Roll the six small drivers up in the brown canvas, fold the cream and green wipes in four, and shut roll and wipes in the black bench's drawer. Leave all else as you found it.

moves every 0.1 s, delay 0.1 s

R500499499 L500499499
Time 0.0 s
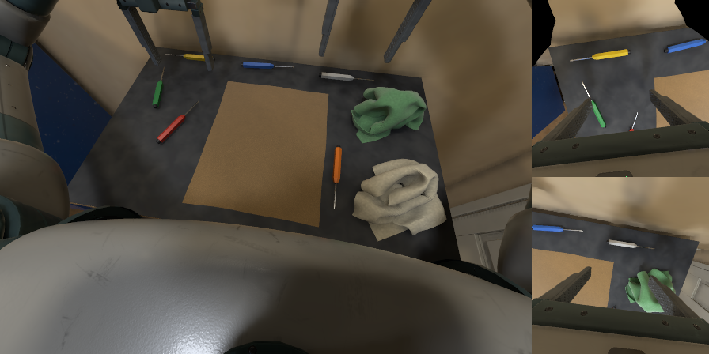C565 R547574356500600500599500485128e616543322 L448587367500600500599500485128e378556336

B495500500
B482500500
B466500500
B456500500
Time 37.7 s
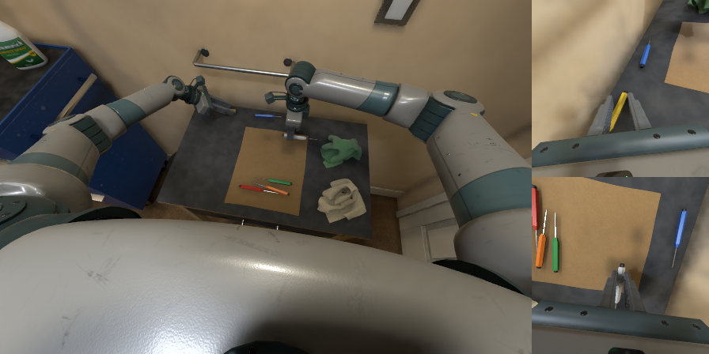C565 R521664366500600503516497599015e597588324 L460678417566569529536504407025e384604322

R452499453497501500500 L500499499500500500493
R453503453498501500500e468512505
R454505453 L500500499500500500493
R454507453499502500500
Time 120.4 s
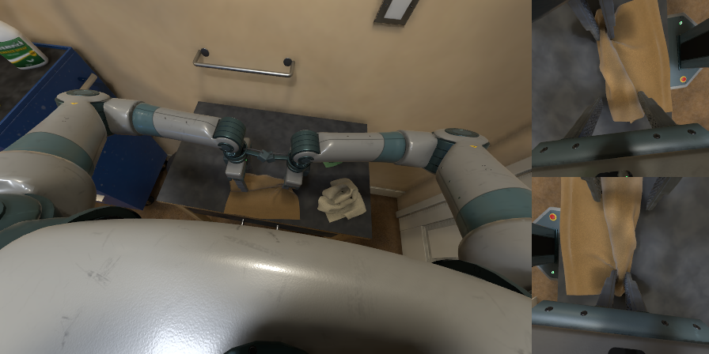C565 R519677323491600504518498598018e608603312 L483671325508600499483500401079e393596334

hold
hold
hold
hold
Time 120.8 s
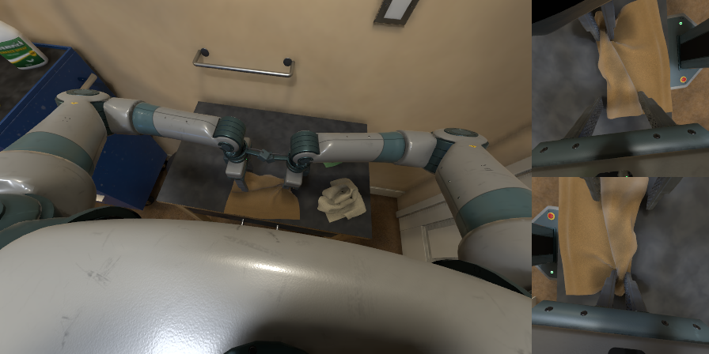C565 R519677323492600504518497598018e608602312 L483671326508600499483500401079e393595334

hold
hold
hold
hold
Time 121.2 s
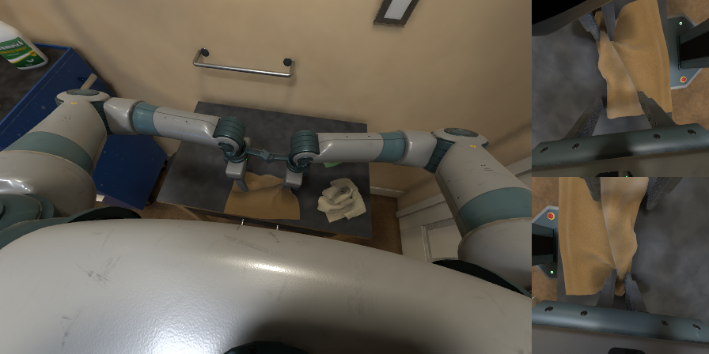C565 R519677323492600504518497598018e608602312 L483671326508600499483500401079e393595334

hold
hold
hold
hold
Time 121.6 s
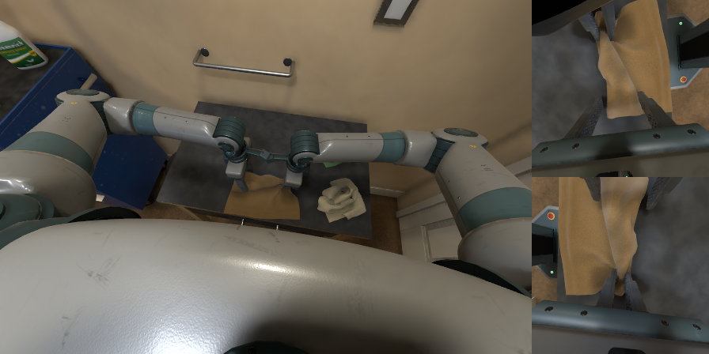C565 R519677323492600504518497598018e608602312 L483671326508600499483500401079e393595334

hold
hold
hold
hold
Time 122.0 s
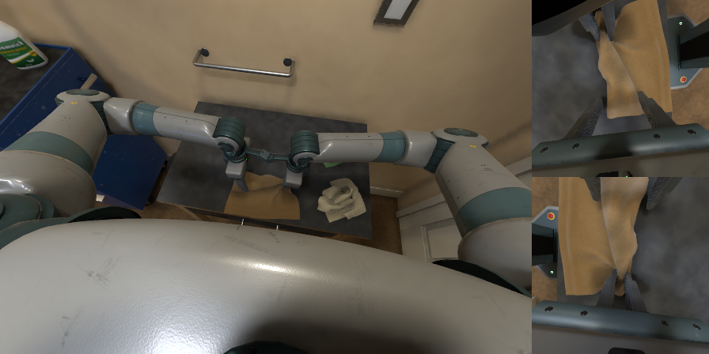C565 R519677323492600504518497598018e608602312 L483671326508600499483500401079e393595334

hold
hold
hold
hold
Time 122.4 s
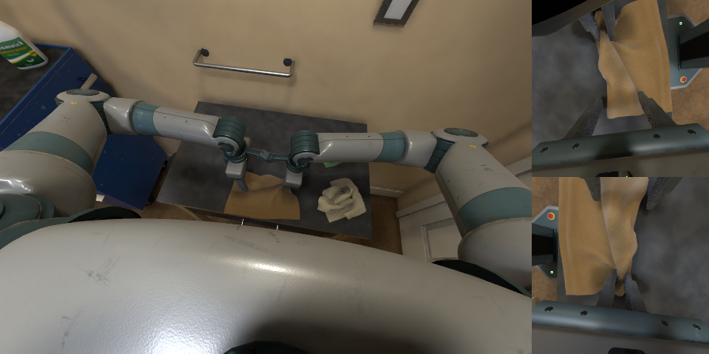C565 R519677323492600504518497598018e608602312 L483671326508600499483500401079e393595334

hold
hold
hold
hold
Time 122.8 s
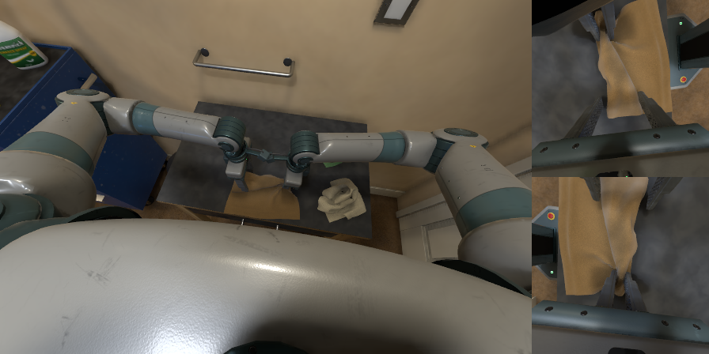C565 R519677323492600504518497598018e608602312 L483671326508600499483500401079e393595334

hold
hold
hold
hold
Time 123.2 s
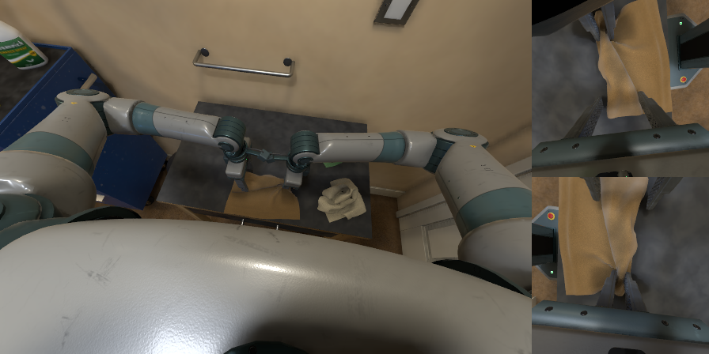C565 R519677323492600504518497598018e608602312 L483671326508600499483500401079e393595334

hold
hold
hold
hold
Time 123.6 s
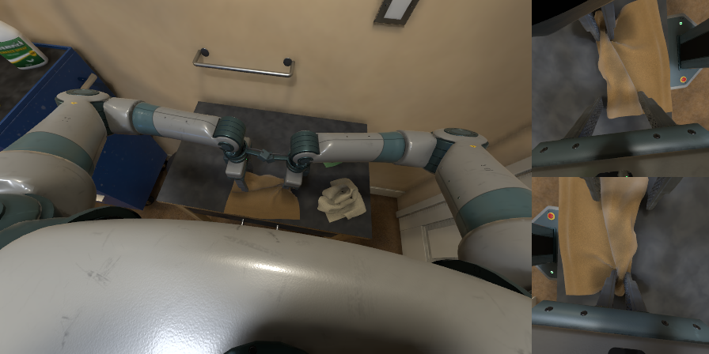C565 R519677323492600504518497598018e608602312 L483671326508600499483500401079e393595334

hold
hold
hold
hold
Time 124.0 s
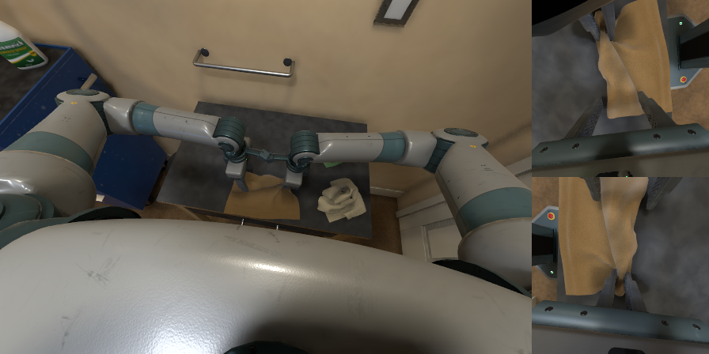C565 R519677323492600504518497598018e608602312 L483671326508600499483500401079e393595334

hold
hold
R500503496
R500499496497500500515
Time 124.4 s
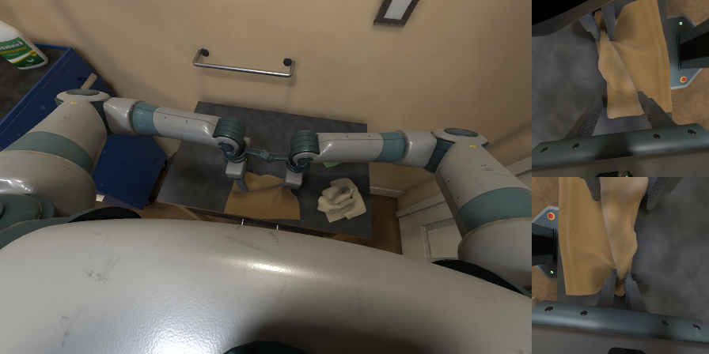C565 R519677323492600504518497598018e608602312 L483671326508600499483500401079e393595334

R500498496498500500505 L500499499
hold
R500498498499500500496
R500499498499500500497
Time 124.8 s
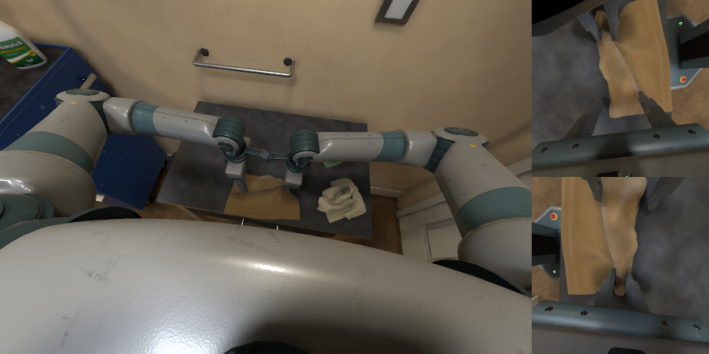C565 R519676322492600502518499598023e608602312 L483671325508600499483500401079e393595334

R500499499500500500496
hold
R500500499500500500497
hold
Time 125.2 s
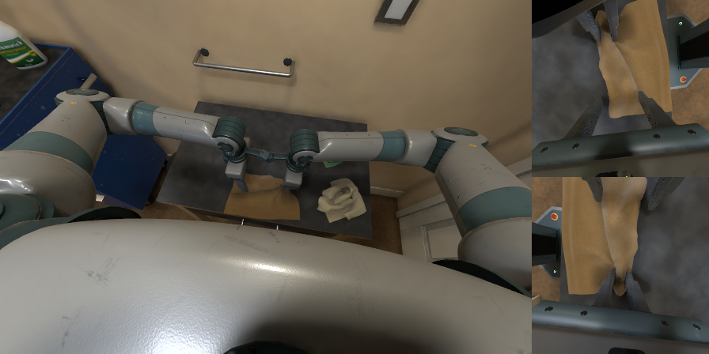C565 R519676322492600502518500598021e608602312 L483671325508600499483500401079e393595334

hold
R500500499500500500524
R500500498
hold
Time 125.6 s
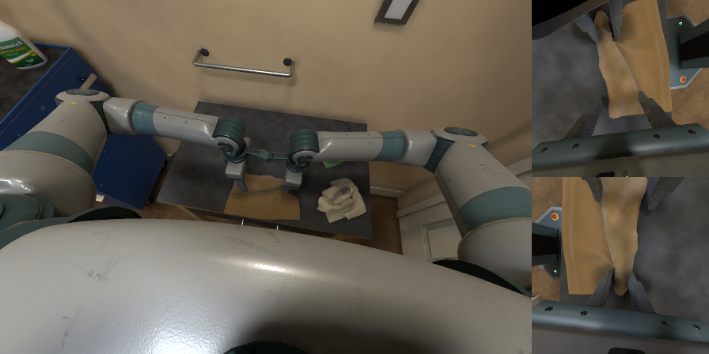C565 R519676322492600502518500598045e608602312 L483671325508600499483500401079e393595334

hold
R501498498500500501511 L498499500500500499500
R504494497500500502500 L486494502499500495500
R509488496500500504519 L472488505498500491500
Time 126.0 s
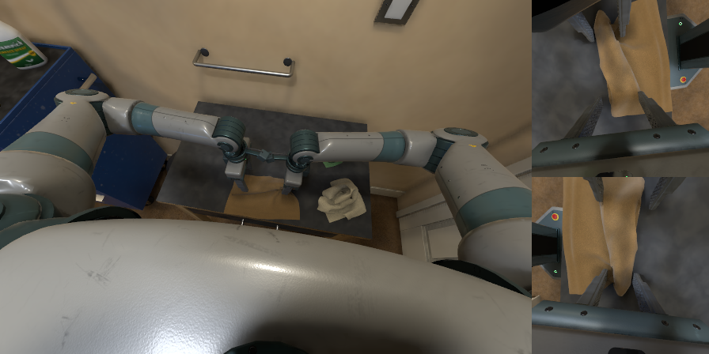C565 R519676321491600501518500598056e608602311 L482670325510599499483500401079e391595333

R515480495500499506500 L462484507498500487500
R521475494500499508505 L458482508497500486500e432467460
R531475493501500512500 L458482509497500485500e435464456
R540479492501500516500 L461482508498500486500
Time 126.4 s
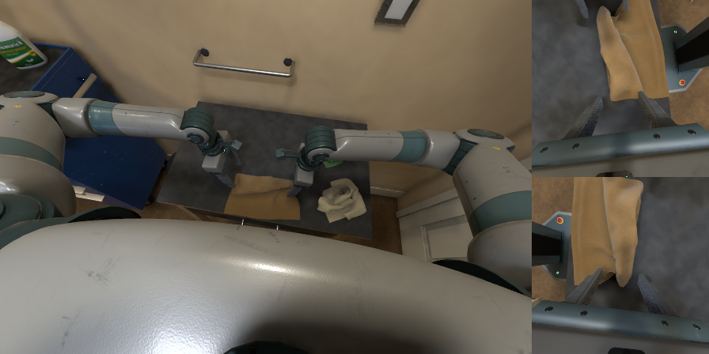C565 R526669320483598502517501599080e621598306 L468665328525597495483499401079e369585320

R540485492502500516500 L473487506499500490500
R534489494502500513500 L486492503
R521494496501500508500
hold
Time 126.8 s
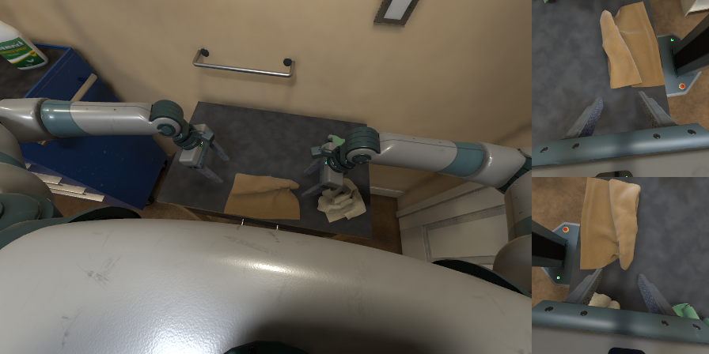C565 R537665318467594503517502599080e639593290 L461662330534594494483500401079e359579312

hold
hold
hold
hold
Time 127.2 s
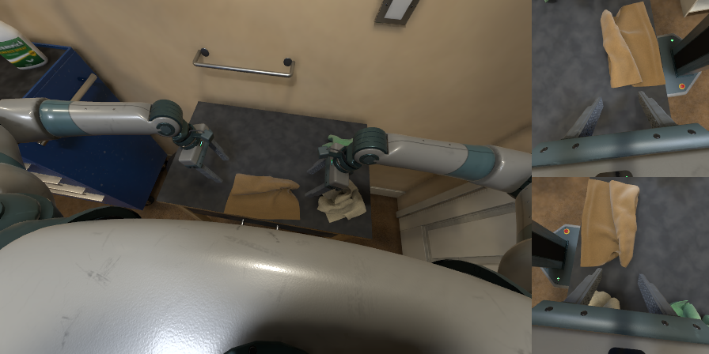C565 R538665318466594503516503599080e640592289 L461662330533594494483500401079e359579312

hold
hold
R501500499 L500500498
hold
R501500498
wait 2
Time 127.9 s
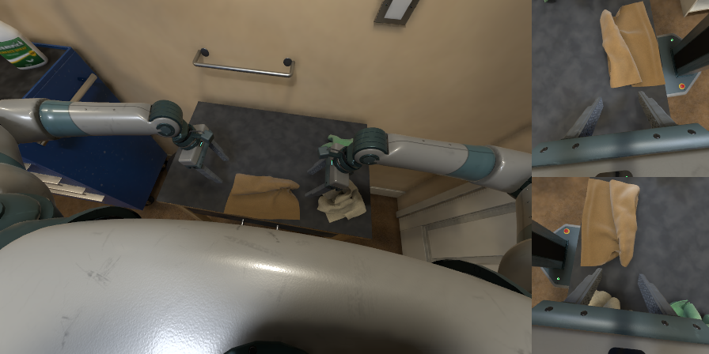C565 R538665318466594503516503599080e640592289 L461662330533594494483500401079e359579312

hold
R493501491500499496490 L504501490500500503492
R485503482500498492471 L509503480501500506478
R475504470500496487500 L515506468502499511500
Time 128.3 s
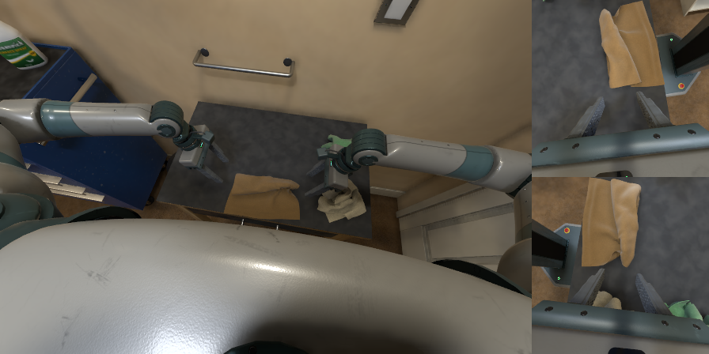C565 R536665315470595503516502599051e638594291 L462663327531595494483500401058e360580313

R469505463499495483483 L518508459502499514485
R465505459499494480500 L521508453503499516500
R465507459499494480496 L521508452503499517489
R471513466500495484500 L520509454503499516500
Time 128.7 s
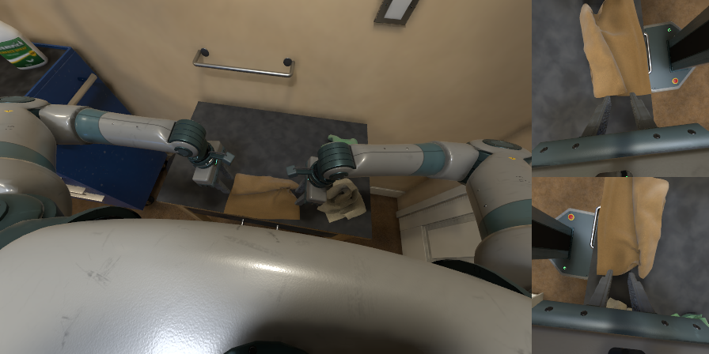C565 R526667304487599501511501599030e623600302 L468665315516599497484500401032e370588320

R479520474500497489500 L518512459503499514500
R486526484500498494500 L515517468502500510500
R491527490 L512521478501500506500
R493524494 L508525486
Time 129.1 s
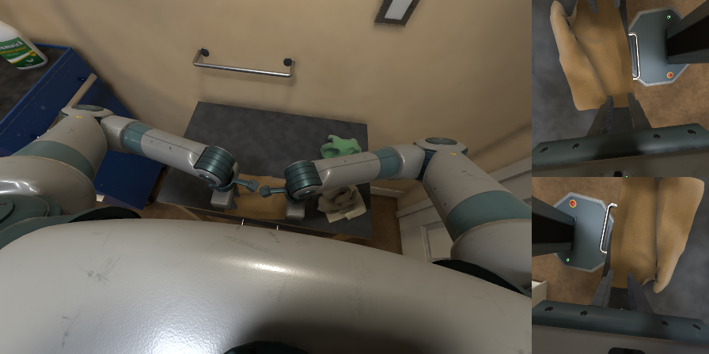C565 R519675296500600500507500600030e602611310 L474671301501600500485500401032e393604329

R496518495e497507496 L505525491
R497511497 L503522493
L503516495
L502509497
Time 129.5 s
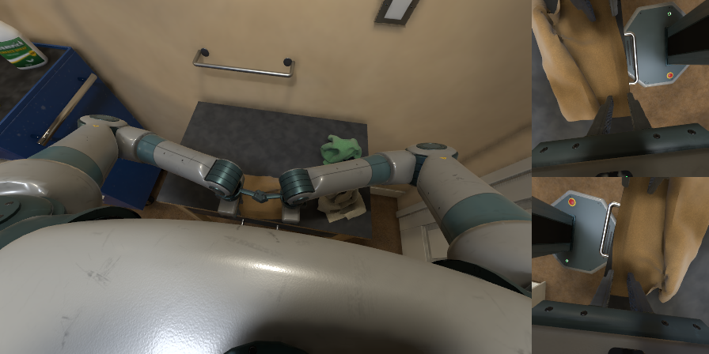C565 R518680295500600500506500600030e601613309 L475678299500600500485500401032e395609327

hold
L501501499
hold
hold
hold
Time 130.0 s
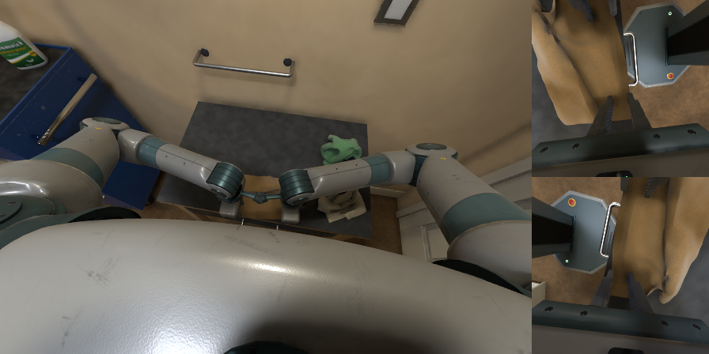C565 R518680295500600500506500600030e601613309 L476680299500600500485500401032e395610326

L500499499
L500499499500500500497
L500499499500500500496
L500499500
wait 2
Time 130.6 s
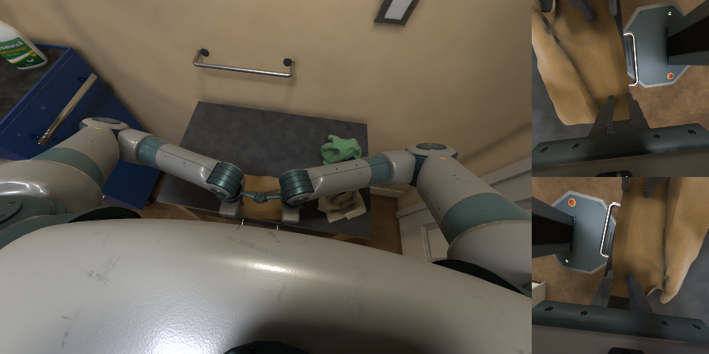C565 R518680295500600500506500600030e601613309 L475680299500600500485500401028e395610326

L500499499
hold
L500499499500500500503
hold
hold
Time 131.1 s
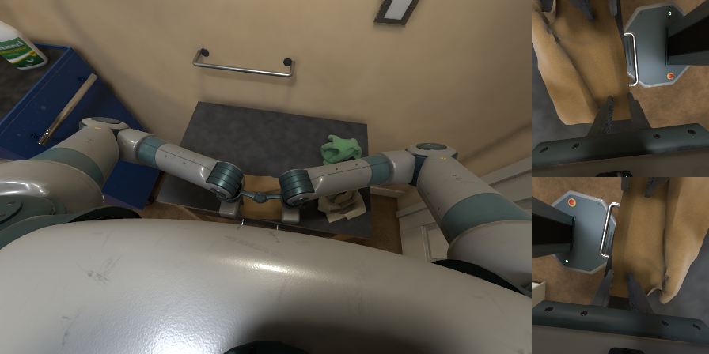C565 R518680295500600500506500600030e601613309 L475680299500600500485500401031e395610326

hold
R501500499 L500500499
R501501499 L500502499
R500502499 L500503499
R500502499 L501503499
R500503499 L501503499500500500497
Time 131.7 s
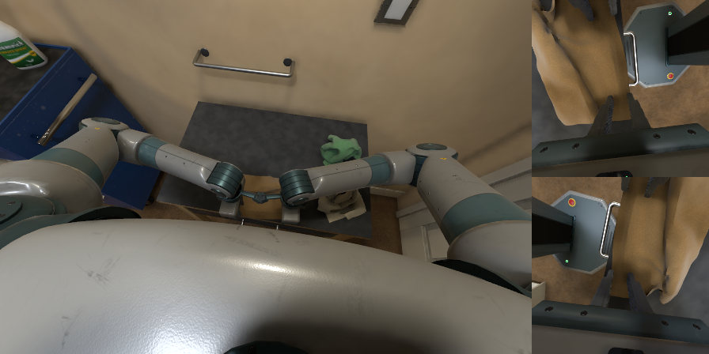C565 R518681295500600500506500600030e601613308 L475681299500600500485500401031e395610326

R500503499500500500497
R500502499
R500502500
L501502500
R501501501500500500496 L501502500500500500495
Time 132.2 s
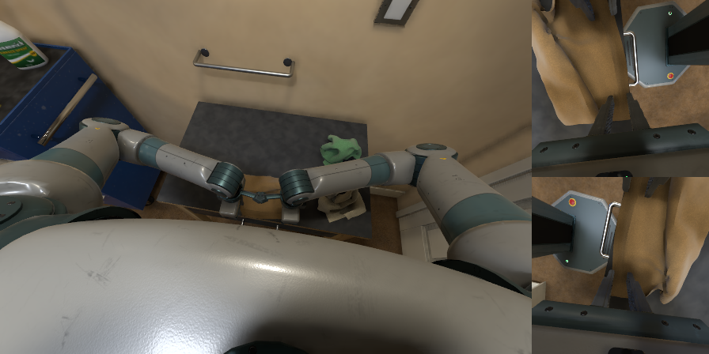C565 R518681295500600500506500600028e601613309 L475681299500600500485500401029e395610326

hold
R501501501501500500495 L500502500500500500495
R501502502 L501502501
R501502501501501500495 L500502501500500500494
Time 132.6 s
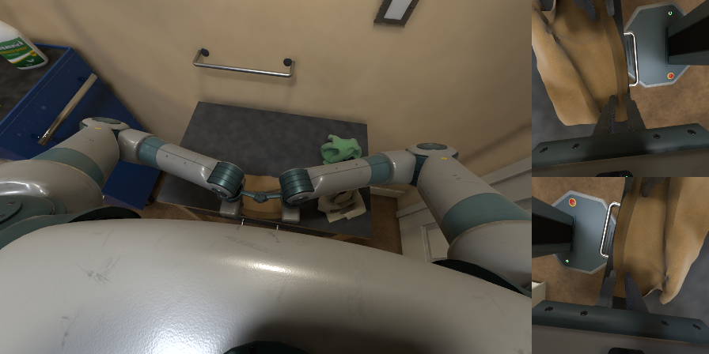C565 R518681295500600500506500600020e601613309 L475681299500600500485500401020e395610326

R501502502
R501501502500500500495 L500502501500500500495
R501502503 L501502502
R501502503500500500497 L501502502500500500497
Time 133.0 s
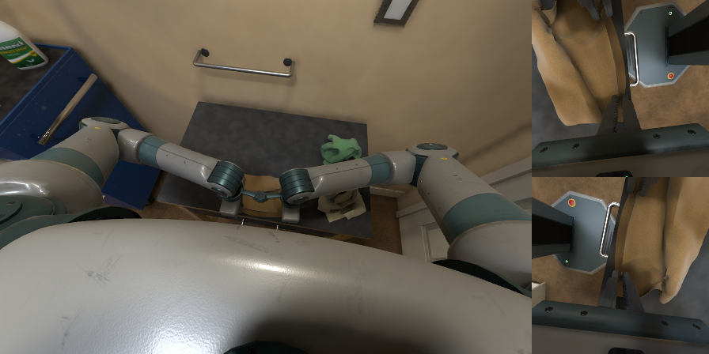C565 R518681296500600500506500600011e601612309 L475681300500600499485499401011e395610326

R501502503 L501502502
R501501503501500500495 L500502502501500500495
R501502503
L500502501
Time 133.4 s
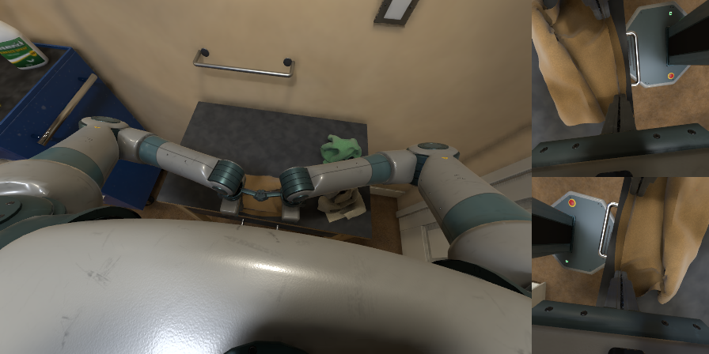C565 R518681296500600500506500600002e602612309 L476681301500600499485499401002e395609327

R501502502 L500502502
hold
hold
R502502502
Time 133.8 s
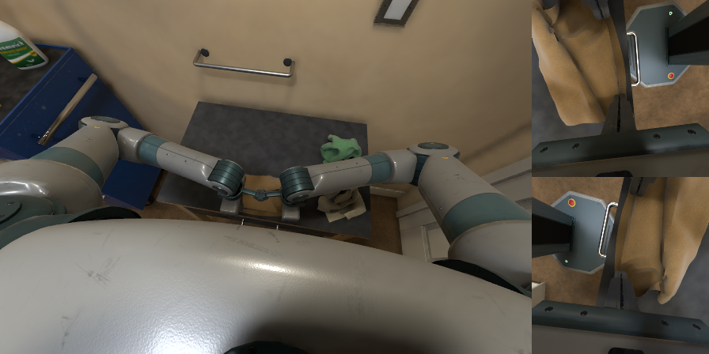C565 R518681297499600500506500600002e602612309 L476681301500600499485499401002e395609327

hold
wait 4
R502495502501503499500 L501496504
R502486503501505499500 L501488506501501500500
R502475504500507499500 L502476509501502500500
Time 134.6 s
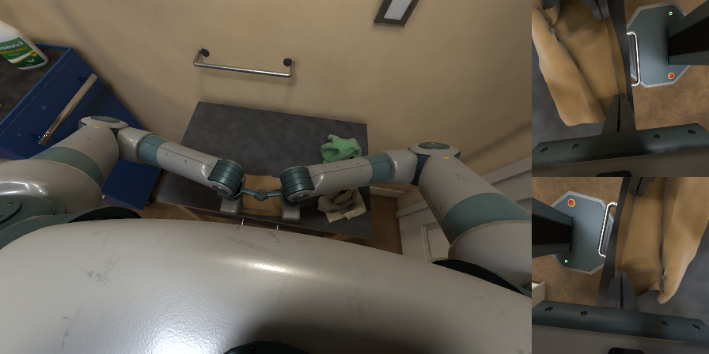C565 R518680297500600500508500600002e602612309 L476680302500600500485500401002e395609327

R502467506500508500500 L502468511
R503464510500507500500 L502464515
R503464515 L503465517500501500500
R504466519500502499500 L503466520
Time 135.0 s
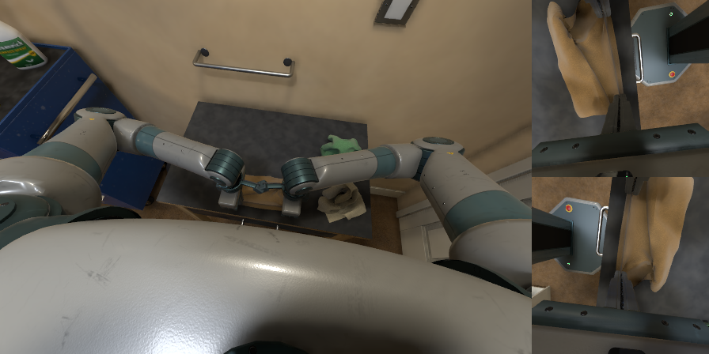C565 R518671299500600501516499599002e602609311 L476672305500600501483501401002e396604330

R504467522 L504467522
R504469524 L504468524
R505471527 L504470526
R505474529 L505473529
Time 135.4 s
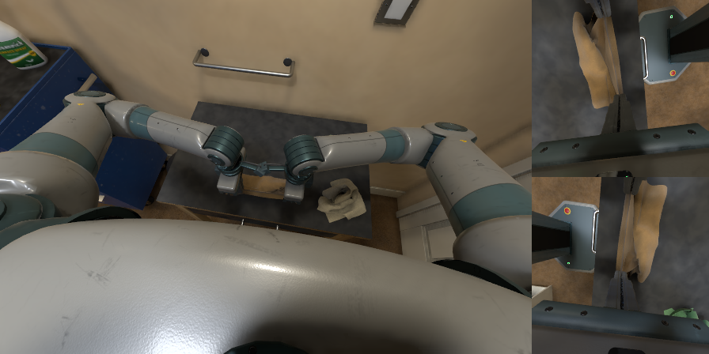C565 R520659307500600501517499599002e603599317 L478659313501600500483500401002e396594336

R506477531 L505476532
R506480533 L506479534
R506482535 L506482535
R506485536 L506485536
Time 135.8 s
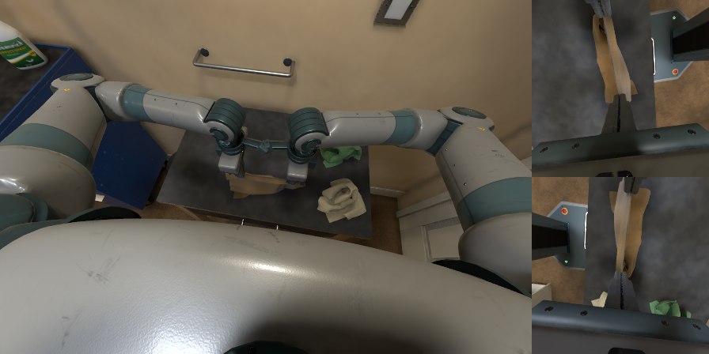C565 R521651318501600500517500599002e605591319 L479651324501600500483500401002e396586339

R506489537 L506489537
R507493538 L506493538
R507497538 L506497538
R507502538 L506501538
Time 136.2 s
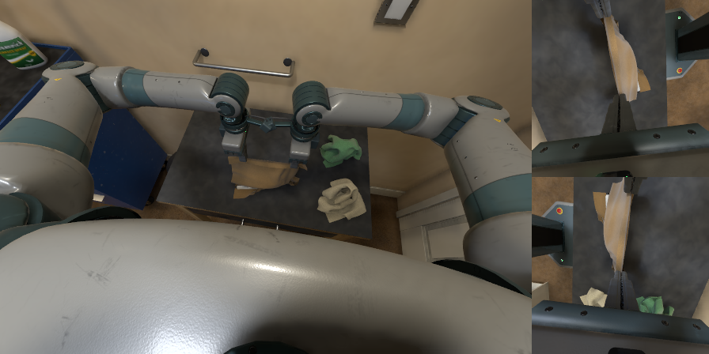C565 R523648331501600500517500599002e607586321 L481648337500600500483500401002e397582341

R507506538 L506505538
R507509537 L506509538e509497505
R507512536 L506512537
R507515535 L506515535
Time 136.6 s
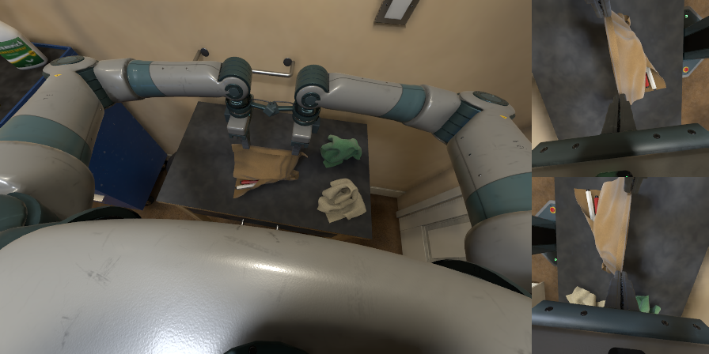C565 R525650344500600500517500599002e607585321 L483650350500600500483500401002e399581343

R506518534 L506518534
R506521532 L505521532
R505523530 L505523531
R505526528 L504526529
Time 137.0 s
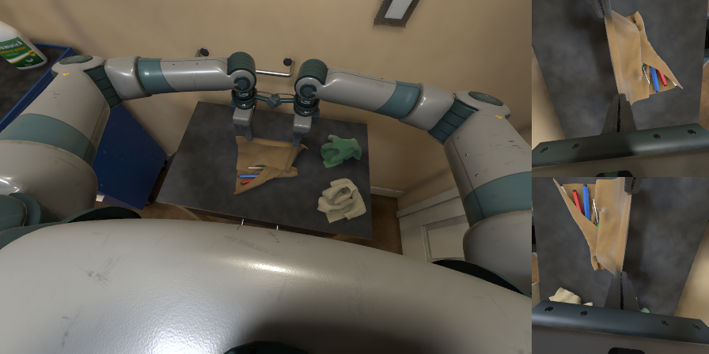C565 R527656356500600500517500599002e604587321 L485656362501600500483500401002e403583343

R505528526 L504528527
R505530525e489508501 L504530525
R504529524 L504530523
R504525519 L503525519
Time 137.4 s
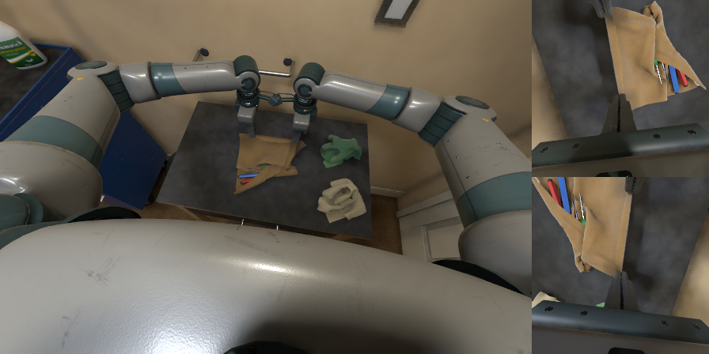C565 R529665364500600500517500598002e602589322 L487665370501600499483500401002e406586344

R503519514 L502520514
R502511508 L501511508
hold
R501501500
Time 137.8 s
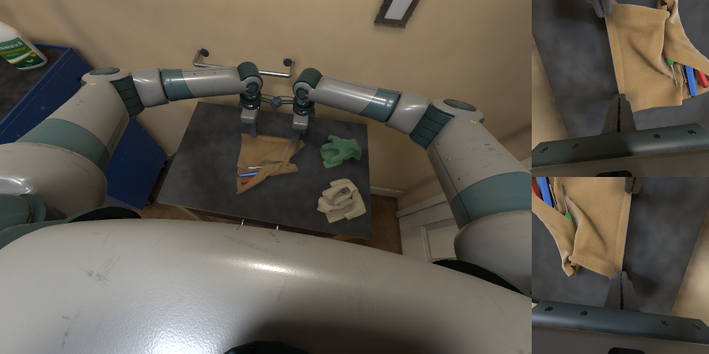C565 R530673370500600500517500599002e599592322 L487673376501600500483500401002e410590343

hold
hold
hold
hold
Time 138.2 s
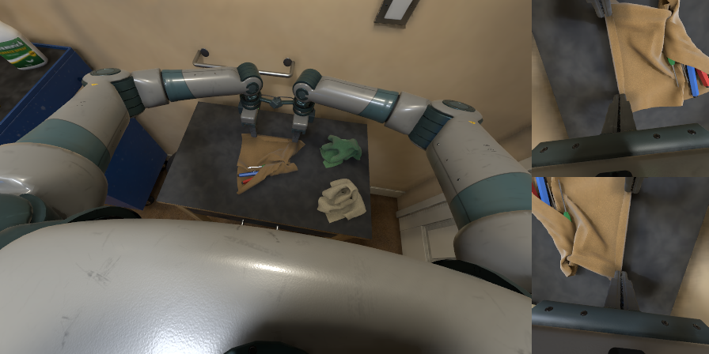C565 R530673370500600500517499599002e599592322 L487673376501600500483500401002e410590344

hold
hold
hold
hold
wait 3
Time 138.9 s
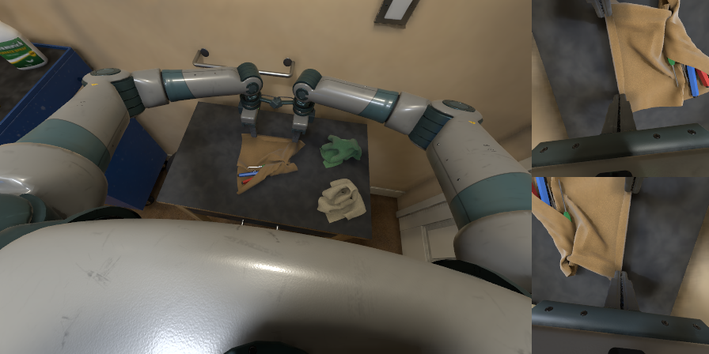C565 R530673370500600500517500599002e599592322 L487673376501600500483500401002e410590343

hold
hold
hold
hold
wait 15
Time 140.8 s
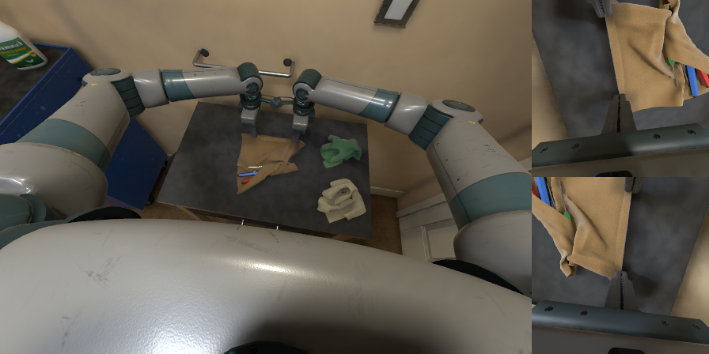C565 R530673370500600500517500599002e599592322 L487673376501600500483500401002e410590343

hold
hold
hold
hold
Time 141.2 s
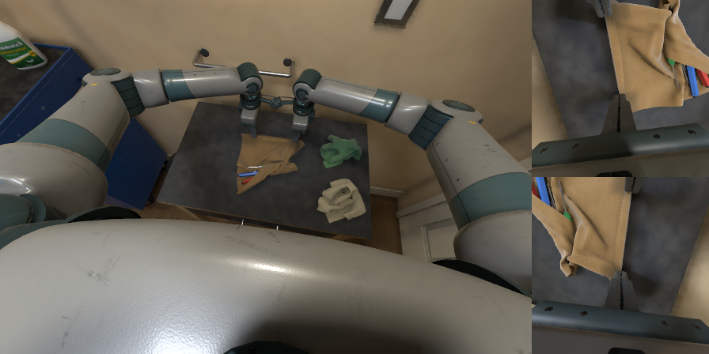C565 R530673370500600500517500599002e599592322 L487673376501600500483500401002e410590343

hold
hold
hold
hold
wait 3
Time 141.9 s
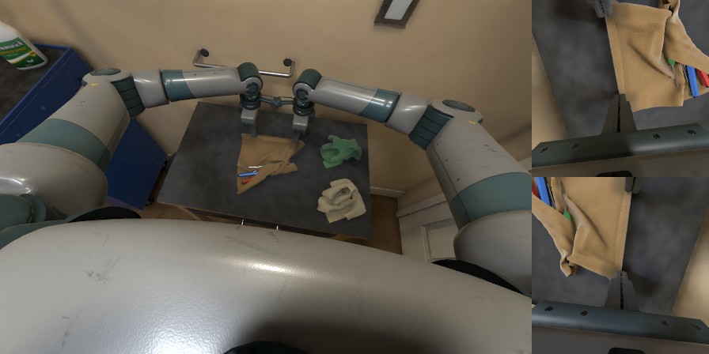C565 R530673370500600500517500599002e599592322 L487673376501600500483500401002e410590343

hold
hold
hold
hold
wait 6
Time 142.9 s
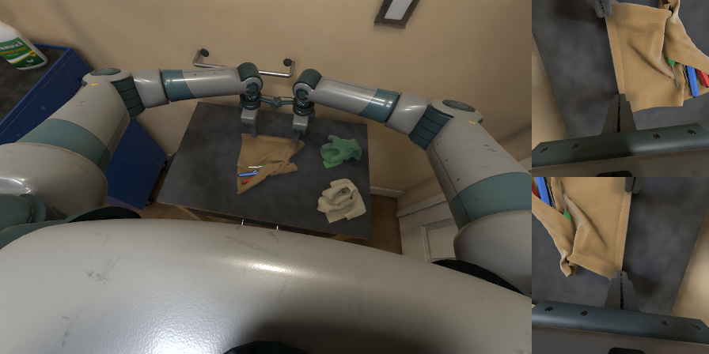C565 R530673370500600500517500599002e599592322 L487673376501600500483500401002e410590343

hold
hold
hold
hold
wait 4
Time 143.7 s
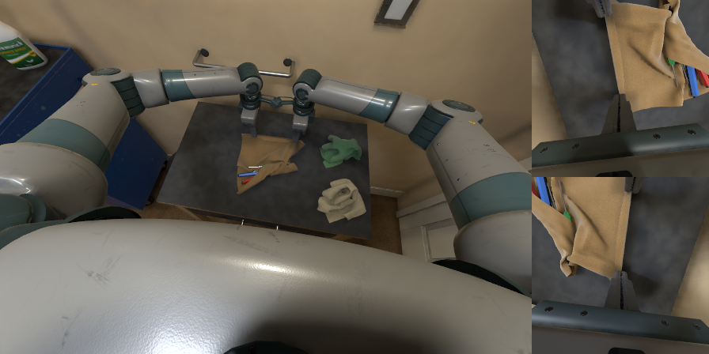C565 R530673370500600500517500599002e599592322 L487673376501600500483500401002e410590343

hold
hold
hold
hold
